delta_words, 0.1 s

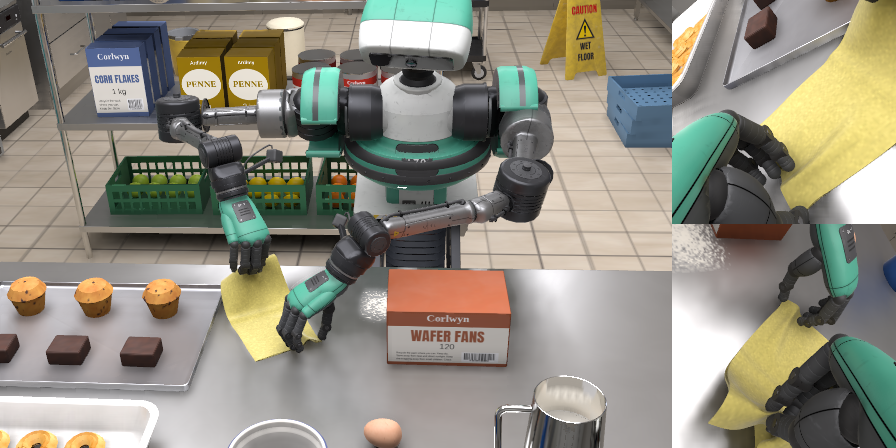R -181 794 1293, -8 99 12, 51 15 -85, 0, tips 14 39 125, 21 52 126, 3 49 126, -13 47 122, -28 49 109. L -79 855 1153, -2 100 0, 96 2 29, 33, tips 15 -24 125, 21 -70 125, 4 -72 125, -13 -71 121, -28 -73 109. Camera 872, -2 48 88, 100 4 0

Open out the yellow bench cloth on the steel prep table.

R open 1t501515495i499490497m500497498l500500500 L left 3 close 6t500497500i500503500m500504500r500503500l500503500
